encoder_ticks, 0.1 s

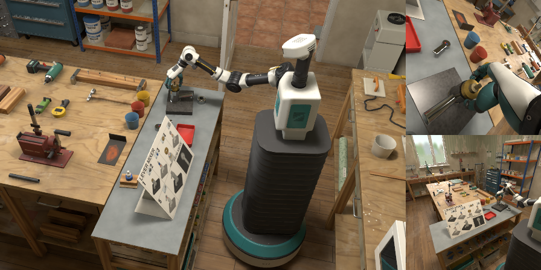R joints 50 26 70 43 -91 -35, 614 -378 137, -1 0 -100, 86 52 0, 50, tips 14 14 124, 24 79 126, 6 79 126, -10 43 56, -22 42 51. Torso joints 371. Base. Camera 431 1444 1607, 0 -70 -72, -100 -3 2
2616,2344,2845,2536,1014,1655,50,14,14,124,24,79,126,6,79,126,-10,43,56,-22,42,51,371,0,0,2048

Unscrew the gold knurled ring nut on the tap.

2547,2298,2960,2328,1055,1961,55,15,11,125,24,81,126,6,82,126,-10,41,62,-21,40,56,371,0,0,2048
